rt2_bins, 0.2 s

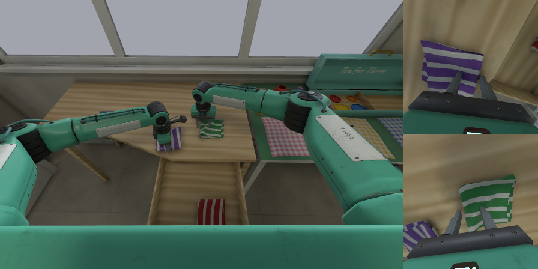R 677 -9 768, 1 -1 -100, -7 -100 1, 45. L 558 155 763, 1 -4 -100, -98 -17 0, 44. Base. Head 0 52. Camera 132 1 1395, 61 0 -79, 0 -100 0

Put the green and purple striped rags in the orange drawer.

0 128 128 127 128 128 128 150 128 128 128 128 128 128 152 128 128 128 128 128
